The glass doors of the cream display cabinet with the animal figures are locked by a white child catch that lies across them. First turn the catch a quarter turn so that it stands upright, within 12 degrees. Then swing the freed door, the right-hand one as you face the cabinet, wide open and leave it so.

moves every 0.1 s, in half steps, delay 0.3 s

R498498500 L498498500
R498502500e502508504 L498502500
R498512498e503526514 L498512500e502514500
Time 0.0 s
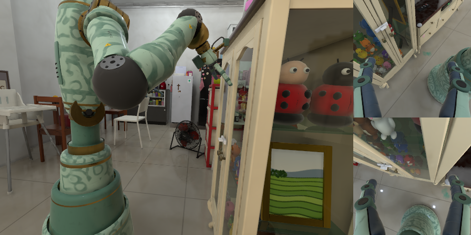C509 R530488367562574527517522404083t500451596i500549597e474495315 L467505470552551431416514447083t500550596i500451597e386497481

R498524498e505546520 L498524498e502528500
R498536500e506558522 L498536498e502538502
R498544500e502564524 L498546500e502546500
R498554500e494568524 L498554500e502548498
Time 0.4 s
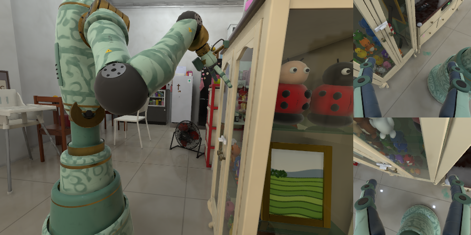C509 R530490367562574527516522404083t500450596i500549597e474498316 L467507470552551431416514447083t500550596i500451597e386498481

R498552500e495562522 L498552500e502546500
R498542498e503552516 L498542500e502542502
R500536498e507550517 L498538498e502542504
R500540498e508560529 L498538498e502542502
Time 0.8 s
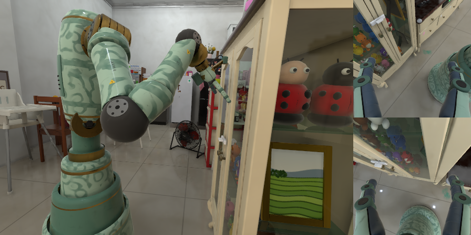C509 R530502367561574527517522404083t500450596i500549597e474515322 L467519470552551431416514447083t500550596i500451597e386510481

R500542498e508566537 L498540500e502542502
R500544500498500502500e508560529 L498542500e502542502
R500546502e507548515 L498540498e502542502
R500546500498500502500e506542504 L498538498e502542504
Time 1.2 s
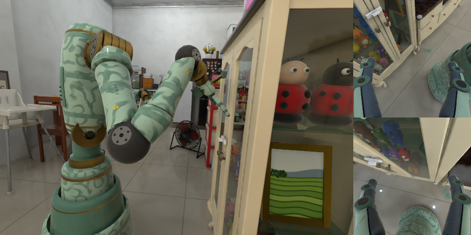C509 R531510367561574527516522404083t500450596i500549597e474524326 L467527470552551431416514447083t500550596i500451597e386517481

R500548500498500504500e504542502 L498540500e502542504
R502548500e504540502 L498540500e502542504
R502548502498500502500e504540500 L498540498e502542504
R500548502498500502500e504540500 L498540498e502542504
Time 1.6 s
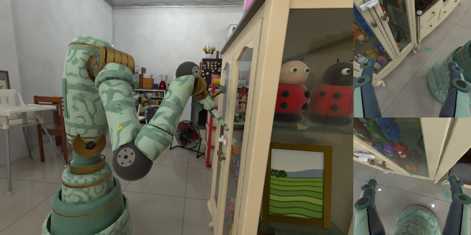C509 R531520367560575526516521403083t500450596i500549597e475536330 L467536470552551431416514447083t500550596i500451597e385526482

R500544500498500502500e508538501 L498534500e502540506
R500532500e514534501 L498524500e503536508
R500516500500500502500e512520501 L498512498e504522504
hold
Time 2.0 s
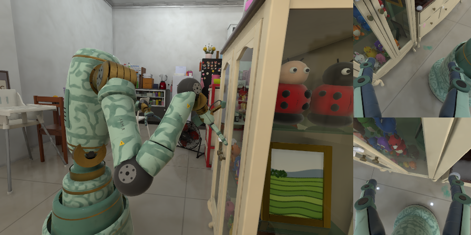C509 R532532368559577525516519403083t500450596i500549597e476547330 L467546470552551431416514447083t500550596i500451597e385537483

L498498498
hold
hold
R499514514504488504500t500504500i500494500e497496492
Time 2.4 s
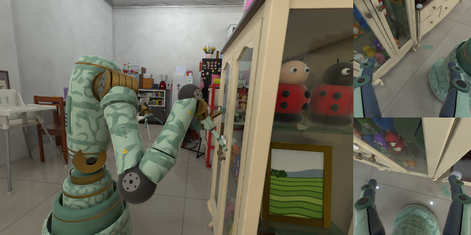C509 R532534368558578525516519403083t500450596i500549597e477549330 L467547470552551431416514447083t500550596i500451597e385540484

R500532534509476511500t500512500i500488500e493494485
R498554556509462513500t500512500i500489500e492500495
R497570574505452510500t500510499i500490499
R496578582492450499500t500507500i500489500
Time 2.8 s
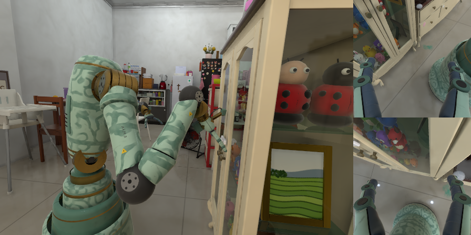C509 R532538372552579532523523405077t500455597i500543597e476549328 L467547470552551431416514447083t500550596i500451597e385540484

R496576582479454487500t500505500i500489500
R495564574470462474500t500505500i500488500e514508525
R498550564464470465500t500505500i500489500e518510531
R500536556460478463500t500506500i500495500 L498500500
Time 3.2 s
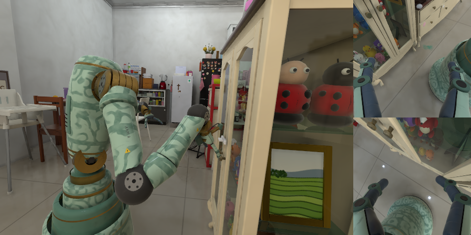C509 R531552387539581543550521416055t500466597i500532597e476550330 L467547470552551431416514447083t500550596i500451597e385540484

R503526548461482461500t500508500i500496500
R503516544461484459500t500508500
R505510542459488459500t500503499i500493498
R505504540459490459500t500514496i500477491
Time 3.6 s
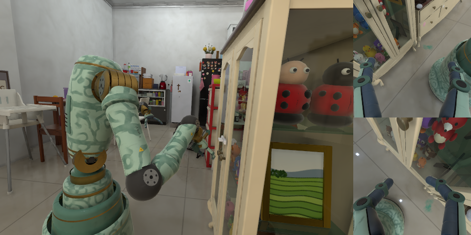C509 R532562400551581530568484428038t500473597i500521597e480551335 L467547470552551431416514447083t500550596i500451597e385540484

R507498541459492459500t500506499i500492498
R507492539459494457500t500500501i500506502
R509486539459496457500
R509482539461496457500e523500552
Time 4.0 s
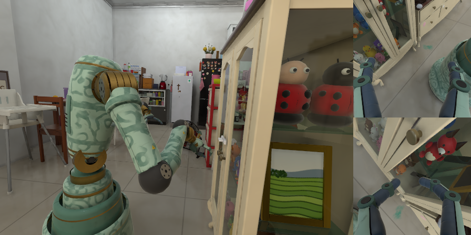C509 R533564409572568513563444445014t500484595i500508593e485553344 L467547470552551431416514447083t500550596i500451597e385540484

R509480539461498455500e523496550
R510476537463500453500
R510472537465500455500
R508472535469500460500
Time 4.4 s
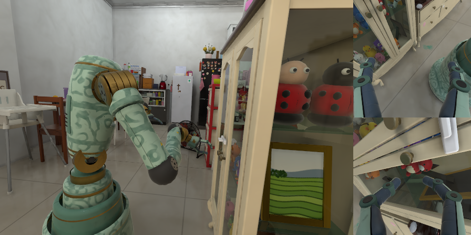C509 R536561418590544498541414469026t500481596i500518597e490554355 L467547470552551431416514447083t500550596i500451597e385540484

R506474528474502464500
R505480520482502473500
R503486512487502483500
R500492506495500492500
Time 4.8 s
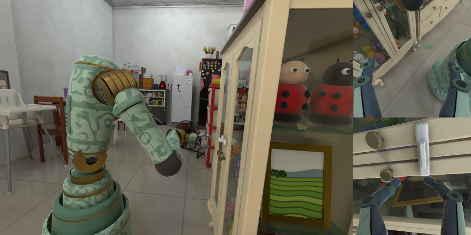C509 R538555425599512491511401492027t500480597i500519597e493553365 L467547470552551431416514447083t500550596i500451597e385540483

hold
R500498498500500500500
hold
R504500498t500505500i500495500
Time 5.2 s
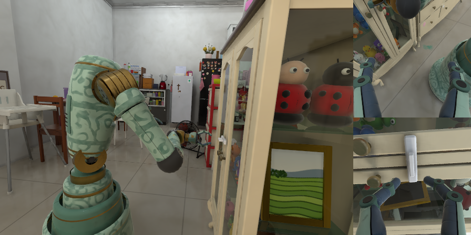C509 R538552428599500489500400500027t500480597i500519597e494552369 L467547470552551431416514447083t500550596i500451597e385540483

R520500497
R538500499t500505500i500495500
R544500497t500505500i500495500e520486503
R540500497t500505500i500495500
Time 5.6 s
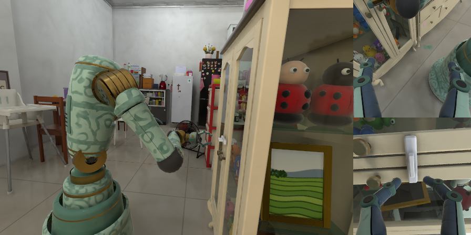C509 R539552428599500489500400500023t500483597i500517597e494552370 L467547470552551431416514447083t500550596i500451597e385540483

R530498496t500505500i500495500
R520498495t500505500i500494500
R510498497t500505500i500494500
Rt500505500i500494500
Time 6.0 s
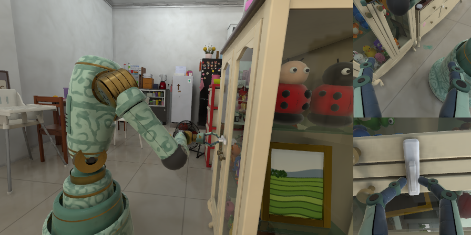C509 R549552428599500489500400500010t500490597i500511597e498550370 L467547470552551431416514447083t500550596i500451597e385540484

Rt500507497i500489495
Rt500519487i500472479
Rt500528476i500464461
Rt500529473i500463456
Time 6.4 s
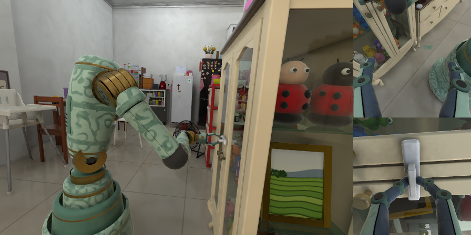C509 R550552428599500489500400500004t500493597i500508598e498549370 L467547470552551431416514447083t500550596i500451597e385540484

R498498498i500463456
R498498498504500500500
R498498498526500498500
R496498498551500493500t500528475
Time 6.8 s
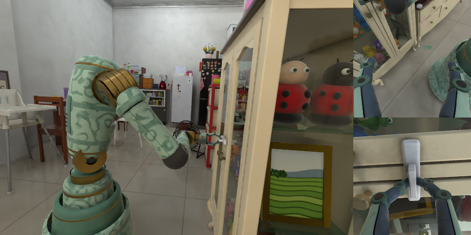C509 R550552428599500489500400500001t500495596i500507596e498549370 L467547470552551431416514447083t500550596i500451597e385540484

R498498498577500491500
R498498498597500489500
R496498498607500487500e479514507
R498498498607500487500
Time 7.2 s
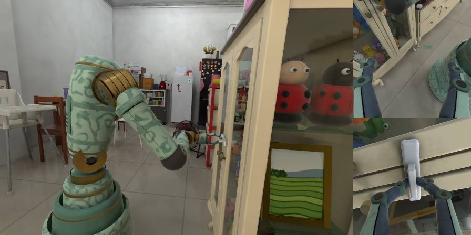C509 R550552428599500489497403475001t500495595i500507596e497550370 L467547470552551431416514447083t500550596i500451597e385540484

R498498498607500489500
R496498498601500489500
R498500498583500490500
R498500498563500492500e477512510
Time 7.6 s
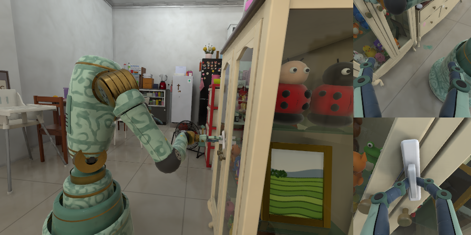C509 R550552428599500489490449414001t500495595i500507596e492554371 L467547470552551431416514447083t500550596i500451597e385540484

R496500498536500496500
hold
hold
Rt500523483i500467470
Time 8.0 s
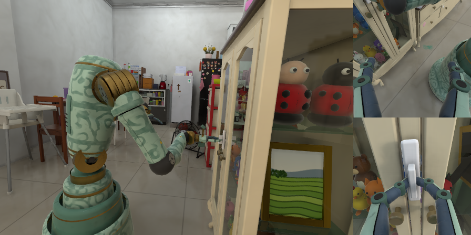C509 R550552428599499489489503401001t500495595i500507596e487557373 L467547470552551431416514447083t500550596i500451597e385540483

R494500498t500509496i500485493
R490502497t500499500i500501500
R486504499t500497500i500503500
R478508498492498503500t500496499i500505499
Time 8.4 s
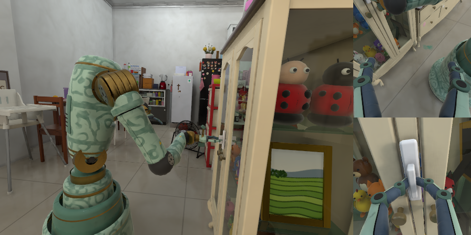C509 R550552428599500489489506401001t500494596i500507597e486557373 L467547470552551431416514447083t500550596i500451597e385540483

R474512496485498507500t500484499i500517499
R474516492479500511500t500483500i500516500
R477522490473500514500t500489500i500512500
R481524489471498516500i500505500
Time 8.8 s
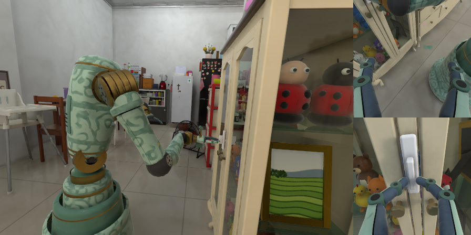C509 R546554428599502490490500401015t500487596i500513597e484558372 L467547470552551431416514447083t500550596i500451597e385540483

R487526487471498518500
R495526486471498518500
R501526484471498516500
R505526484471498516500
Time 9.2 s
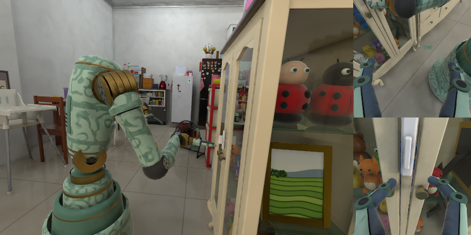C509 R542560426599511489492478403038t500476596i500524597e482559370 L467547470552551431416514447083t500550596i500451597e385540484

R511528483471498518500
R519526483471498518500
R525524484471498516500
R529520486477500512500
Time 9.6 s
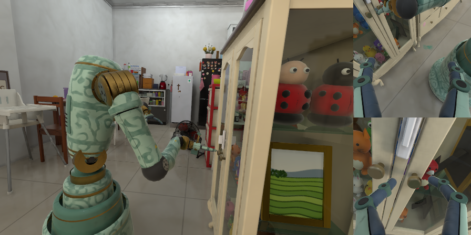C509 R543565423597519487496459409038t500476596i500524597e482559368 L467547470552551431416514447083t500550596i500451597e385540484

R529514488483500509500
R525508492
R521504493
hold
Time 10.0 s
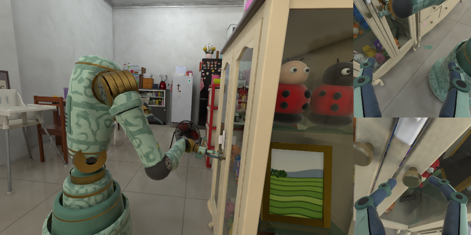C509 R549571420595528483503441419038t500476596i500524597e485558368 L467547470552551431416514447083t500550596i500451597e385540484

hold
R500498500
hold
Rt500506500i500494500
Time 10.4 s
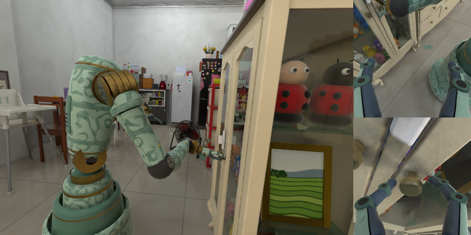C509 R552571419595528483503441419038t500476596i500524597e486557368 L467547470552551431416514447083t500550596i500451597e385540484

Rt500512500i500488500
Rt500512500i500488500
Rt500505500i500495500
Rt500505498i500492497
